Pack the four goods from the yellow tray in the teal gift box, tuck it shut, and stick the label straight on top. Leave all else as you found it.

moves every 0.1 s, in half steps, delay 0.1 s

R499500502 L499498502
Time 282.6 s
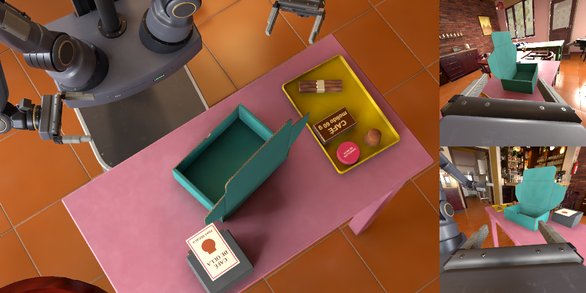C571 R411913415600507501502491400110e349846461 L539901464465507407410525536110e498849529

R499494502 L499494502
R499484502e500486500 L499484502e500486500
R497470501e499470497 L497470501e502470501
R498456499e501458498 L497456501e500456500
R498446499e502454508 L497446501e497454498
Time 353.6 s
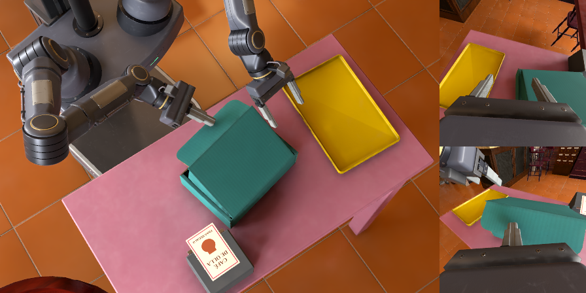C571 R489917412584545469465500406000e400849377 L538913410543576451427497431085e499828505

L487556416529498526500
L489552417527498525500
L490552418527498525500
L491550421526496522500
L493548424526496522500
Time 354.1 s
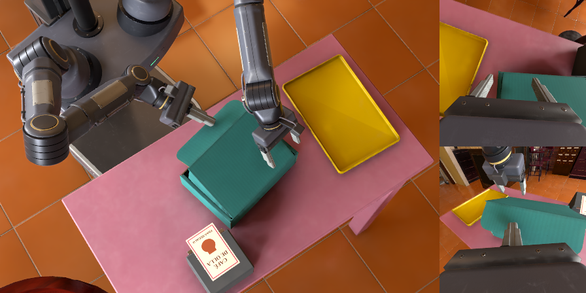C571 R489917412584545469465500406000e400849378 L535927389524593474430498429085e508849478

L496548435523498520500
L499552451519498518500
L503538472513498510500
L502518489507498504500
hold
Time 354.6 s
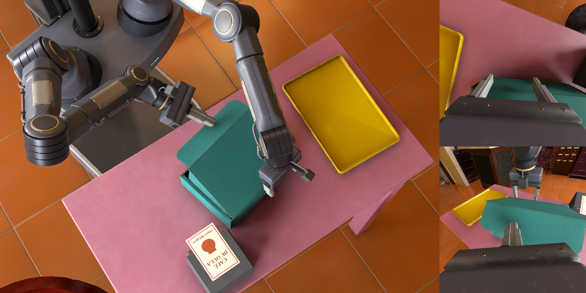C571 R489917412584545469465500406000e400849378 L535938377511599490431500428085e503870458

hold
L501498503
hold
hold
L501498503
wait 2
L499500502
hold
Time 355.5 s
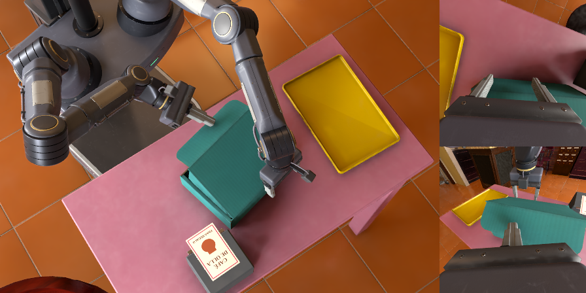C571 R489917412584545469465500406000e400849378 L535938377512599489431500428085e503870458

hold
R501504498 L493498505500502500500
R502512497500498500500 L486498508
R507520492 L489498507
R510522487498498499500
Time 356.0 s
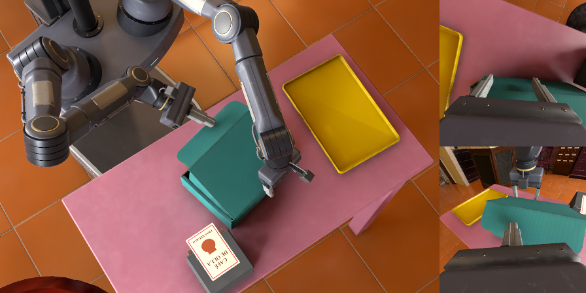C571 R490918411584545470466500406000e400851376 L534938378512599489430500428085e504869459

R514520485496498491500 L496498502
R514514485492498482500
R513510486490500473500
R513506486489500468500
R512502488488500465500
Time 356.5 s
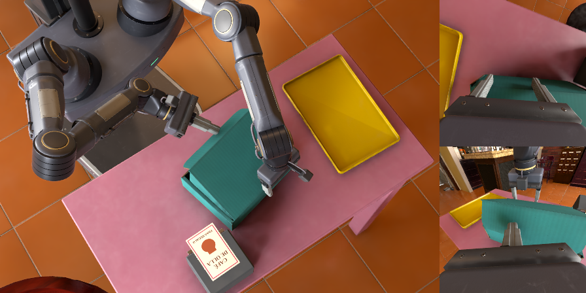C571 R493923407590531469467500405000e403866370 L534938378512599489431500428085e504869459

R512504488488500465500
R508506491489502468500
R506510494490502473500
R500518500494500483500
R495524504496500491500
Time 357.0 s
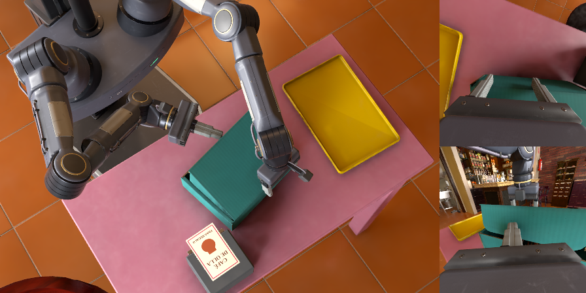C571 R495925405594503467467500406000e406884367 L534938378512599489431500428085e504869459

R493524508
R494520506
R497510505
R499502502502500501500
hold
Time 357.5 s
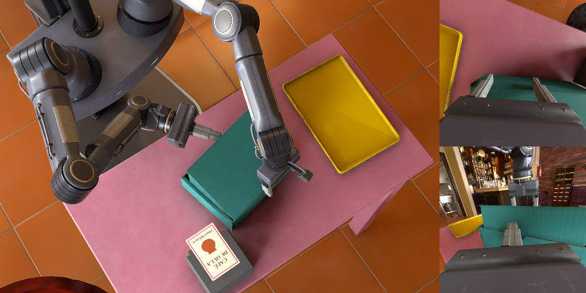C571 R493929406594501467467499406000e407889366 L534938378512599489431500428085e504869459

hold
R490498508
R478496515
R461494514495500504500e494488499
R450490503489500507540 L498496503
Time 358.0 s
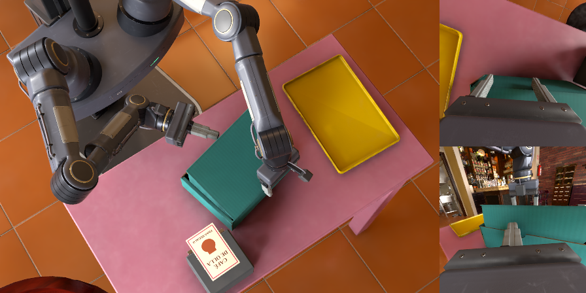C571 R490929408595502467467500405000e406888366 L533938378512599489431500428085e504869459

R444486481482500515540 L501480503
R442484461476500521540 L500460500498500499465
R442482449471498525540 L487442506495500497500
R441482447471498525540 L469438517492500493500
R442480445471498525534e422390531 L449442532488500488500
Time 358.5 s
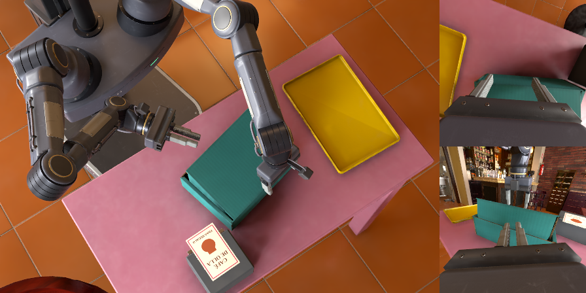C571 R476926400594510467470477407026e390868366 L532930378513598487430500428079e504861463

R442482445472500523500e427394541 L431450543486500485500
R446482445472500523500e434402549 L425456549484500484500
R452484444472500523500e441412553 L425460549484500484500
R459482439472498523500 L432474548486500487500
R468484435472498523500 L439492545488500488500
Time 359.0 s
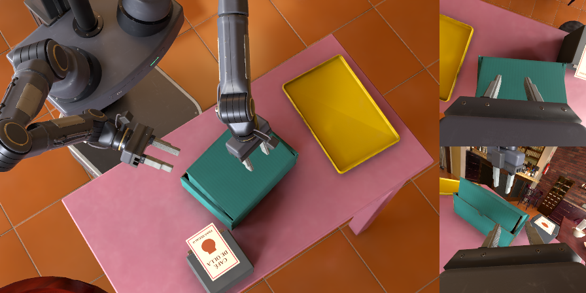C571 R462921385591521464479449417053e373843379 L514917389527593474431500428050e499838480

R478484431471500525500 L453512540492500490500
R484484428471500525500 L461526535492500493500
R492484426472500523500 L475540527
R501484424472498523500 L484544516498500499500
R507488425472498523500 L492542509
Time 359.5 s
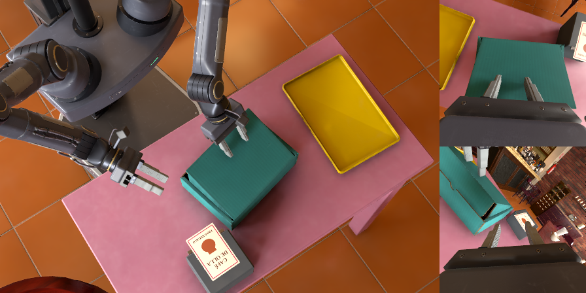C571 R458918366586530458493427432053e368832390 L504923397532589468431499428050e495833483

R514494429471500525500 L495538509
R524506440471500525500 L496534507
R535516453471500525500 L497532505
R544530465472500523500 L498524503
R552538475472498523500 L498518503
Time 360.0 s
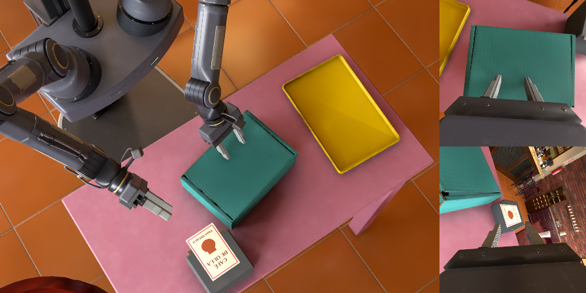C571 R464919350579537450511413453053e378833388 L503932398533589468431500428050e495835480

R547536483477498519500
R534526490483500513500
R516512496491502507500
hold
R501498503499500502500
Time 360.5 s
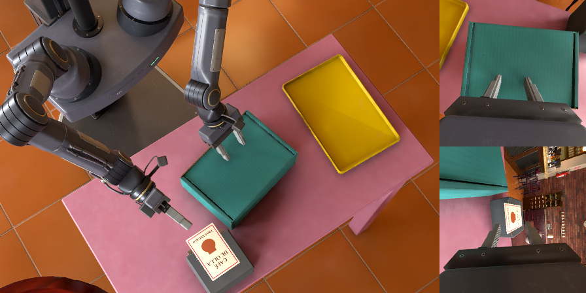C571 R473926346574539445523409466053e389837385 L503933398533589468431500428050e495835479

hold
hold
R504500498 L501490503
R511504493 L503474502500502500500
R519508488 L514468496497512498500
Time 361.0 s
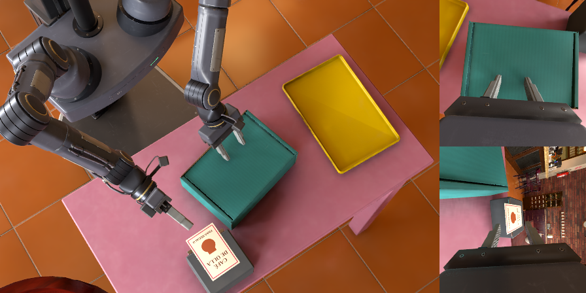C571 R474927345574539445523409467053e390837385 L503932398533589468430500428050e495834481

R522510485 L523474493493524496500
R525514485 L532482489490532497500
R525512485500500500460 L535486488490534497500
R521510487500500500460 L535490488492534498500
R515506490500500500460 L533490487492534498500
